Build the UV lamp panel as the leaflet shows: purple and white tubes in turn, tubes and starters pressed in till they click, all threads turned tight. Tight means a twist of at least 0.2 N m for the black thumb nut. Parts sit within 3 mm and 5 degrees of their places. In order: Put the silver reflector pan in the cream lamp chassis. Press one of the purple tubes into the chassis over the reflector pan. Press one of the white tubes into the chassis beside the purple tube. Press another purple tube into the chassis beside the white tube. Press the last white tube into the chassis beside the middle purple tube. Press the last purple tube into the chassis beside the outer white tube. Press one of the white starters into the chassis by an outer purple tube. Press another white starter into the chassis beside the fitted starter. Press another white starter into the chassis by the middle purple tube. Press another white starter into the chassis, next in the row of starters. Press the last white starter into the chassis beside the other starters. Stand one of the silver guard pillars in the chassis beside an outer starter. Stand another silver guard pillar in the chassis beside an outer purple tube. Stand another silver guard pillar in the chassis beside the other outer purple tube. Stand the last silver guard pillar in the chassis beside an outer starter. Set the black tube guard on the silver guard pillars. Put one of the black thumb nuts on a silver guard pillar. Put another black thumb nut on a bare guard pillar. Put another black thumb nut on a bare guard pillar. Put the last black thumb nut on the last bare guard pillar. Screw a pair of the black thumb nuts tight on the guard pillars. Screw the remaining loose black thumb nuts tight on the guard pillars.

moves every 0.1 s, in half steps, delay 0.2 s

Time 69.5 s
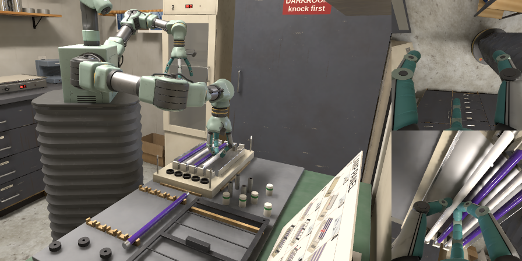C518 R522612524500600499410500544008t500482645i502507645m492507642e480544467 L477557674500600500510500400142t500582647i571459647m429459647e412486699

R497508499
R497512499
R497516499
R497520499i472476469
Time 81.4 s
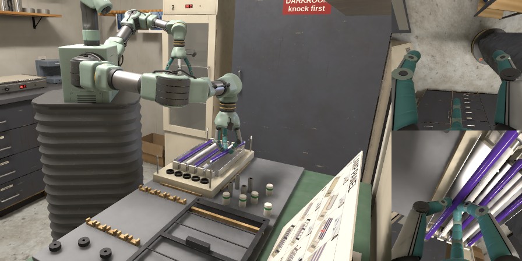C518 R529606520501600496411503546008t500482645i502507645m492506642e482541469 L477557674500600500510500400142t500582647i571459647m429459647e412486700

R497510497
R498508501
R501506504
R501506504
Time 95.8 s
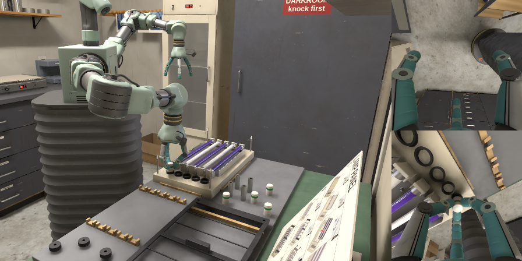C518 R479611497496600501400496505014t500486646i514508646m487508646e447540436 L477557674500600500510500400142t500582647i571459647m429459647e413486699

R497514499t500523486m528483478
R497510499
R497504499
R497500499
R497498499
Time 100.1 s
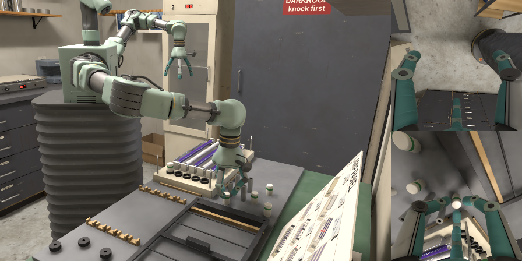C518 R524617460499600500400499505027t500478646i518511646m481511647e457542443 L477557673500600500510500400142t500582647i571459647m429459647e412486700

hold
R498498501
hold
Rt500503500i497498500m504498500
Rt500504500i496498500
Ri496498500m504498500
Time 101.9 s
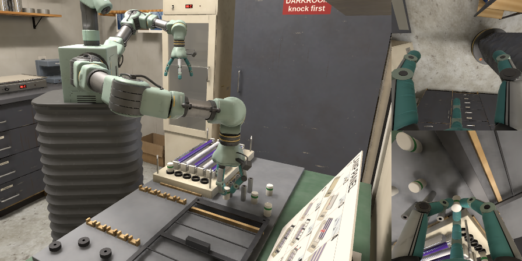C518 R524610460500600500400500505014t500484645i512507645m487508645e456539442 L477557673500600500510500400142t500582647i571459647m429459647e412486700

R472394523500502500500
R454416539500506500500t500518490i478486485m523486484
R429446558501512502500t500521488i475485482m526485481
R412468575501516502500t500523487i473484479m528484479
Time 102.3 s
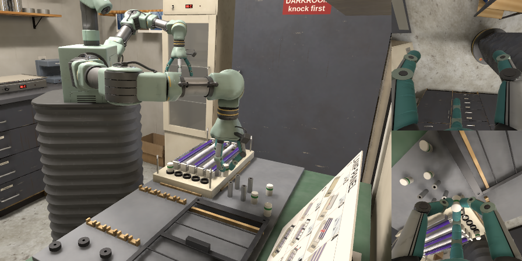C518 R520592463500600500400500506014t500484645i513507645m487507646e453532440 L477557673500600500510500400142t500582647i571459647m429459647e412486700

R397486587501518502500
R391494593501518502500
R391504593501518502500m528483479
R399516586501516502500
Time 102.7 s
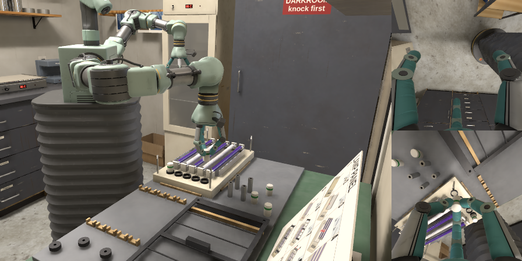C518 R504588477500600500401500516014t500484645i512507645m487507646e446532436 L477557673500600500510500400142t500582647i571459647m429459647e413486699

R417538571501512502500e500512500
R438558553503510501500e505518502
R461570533e508520504
R479570518
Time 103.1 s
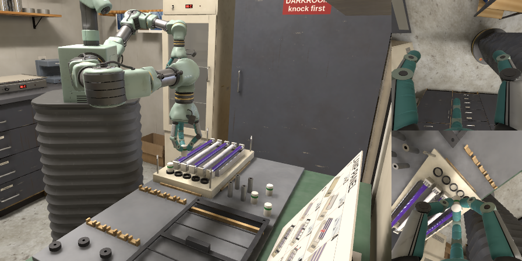C518 R488594491500600500403500524014t500484645i512507645m487507646e445534435 L477557674500600500510500400142t500582647i571459647m429459647e413486699

R490558508
R494542502
R497522499
R497508499
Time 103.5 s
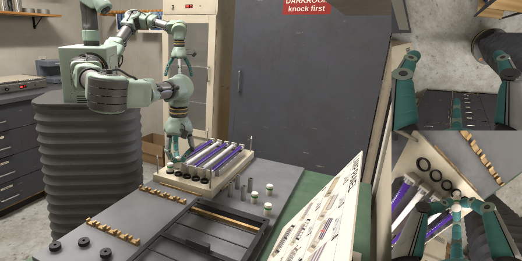C518 R486605493499600501403499526014t500484645i512507645m487507646e445538435 L477557673500600500510500400142t500582647i571459647m429459647e413486699

hold
hold
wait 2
R499502498506500494500
R499506496515500488500
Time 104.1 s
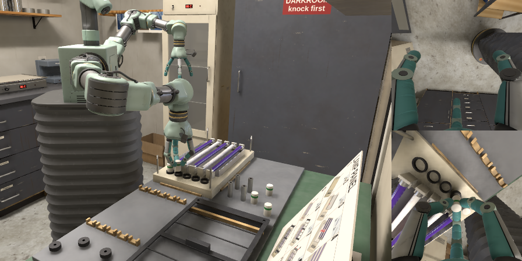C518 R485607493499600501403499526014t500484645i512507645m487507646e445538435 L477557674500600500510500400142t500582647i571459647m429459647e413486699

R496510495519500487500
R494510496516500490500
R496506495508500493500
R496504495505500496500
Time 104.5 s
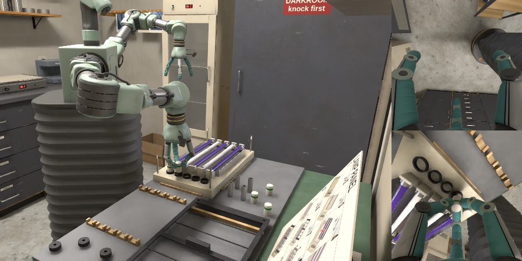C518 R486608492506599510403503526014t500484645i512507645m487507646e438539432 L477557673500600500510500400142t500582647i571459647m429459647e413486699

R497500497502500499500i474483480
R497500497498500501500
R497500499493500505500
R499500503487500506500
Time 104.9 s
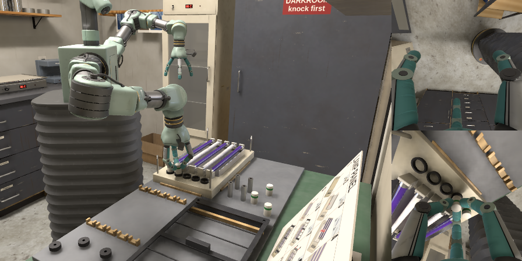C518 R485609492507599511403504526014t500484645i512507645m487507645e436539432 L477557674500600500510500400142t500582647i571459647m429459647e413486699

R500500506486500507500
R503502508486500507500
R502504506489500506500
R501504504
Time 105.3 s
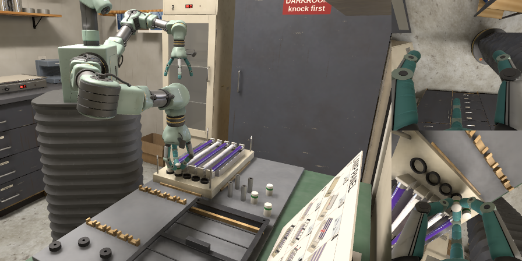C518 R486610492502600503403502526014t500484645i512507645m487507645e442540434 L477557674500600500510500400142t500582647i571459647m429459647e413486699

R499506503
R498508501498500501500
R498512501
R497516499
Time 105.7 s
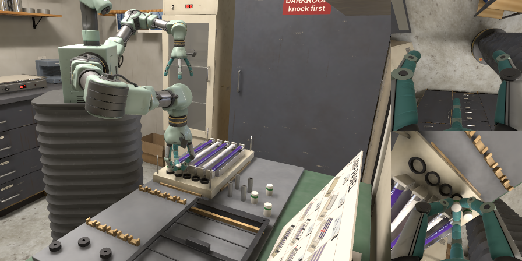C518 R486611493501600501403501526014t500484645i512507645m487507645e445540435 L477557674500600500510500400142t500582647i571459647m429459647e413486699

R497516499
R497516499
R499512498i472484479m528484479
R499508498
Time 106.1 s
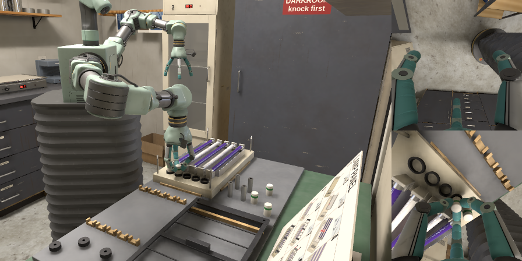C518 R486611493501600501403501526014t500484645i512508645m487508645e445540436 L477557674500600500510500400142t500582647i571459647m429459647e413486699

R497502499
R497498499
hold
R498498501
hold
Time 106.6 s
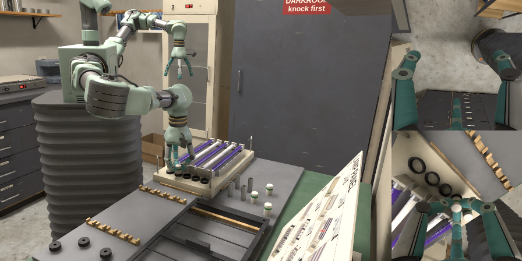C518 R486611493501600501403501525014t500484645i512508645m487508645e445540436 L478557674500600500510500400142t500582647i571459647m429459647e413486699

hold
Rt500519489i475485482m525485482
Rt500515493i481489488m520489488
Rt500507497i490494495m510494495
R500496500t500500499i499500500m501500500
Rt500499500i501501500m499501500
R500496500t500498500i502501500m498501500
R497486499t500497500i502501499m498501499
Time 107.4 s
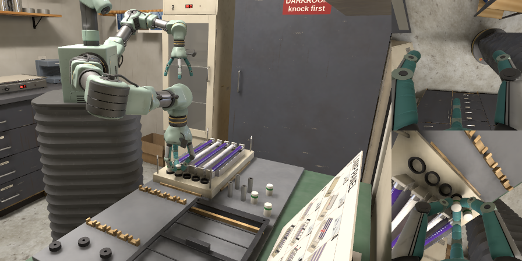C518 R486611493501600501403501525017t500483646i514508646m486508646e445540436 L477557674500600500510500400142t500582647i571459647m429459647e413486699

R497468499m498501499
R497448499t500499499
R498432501i502501500m498501500
R496432501t500499501i503501501m497501501
